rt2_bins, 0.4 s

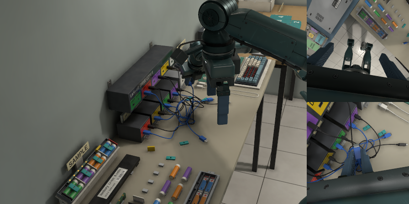R 431 -556 165, 15 -48 -86, -96 -28 0, 15. L 454 102 466, 0 0 -100, 0 -100 0, 110. Base. Camera 602 806 915, -1 -85 -52, -100 6 -7

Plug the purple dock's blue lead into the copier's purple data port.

0 169 131 140 126 127 220 255 128 128 128 128 128 128 0 128 128 128
